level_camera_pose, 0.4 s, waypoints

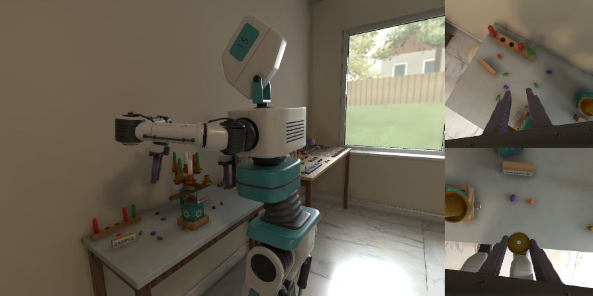R 29 386 1152, 0 100 0, 68 0 74, 47. L -318 296 1010, -22 97 1, 1 0 100, 33. Base. Camera 528, -1 16 99, 100 4 0
R507597538500600500568500574047 L420574503478597501501500600033 B500500500

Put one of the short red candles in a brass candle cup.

R507597538500600500568500573037 B500500590
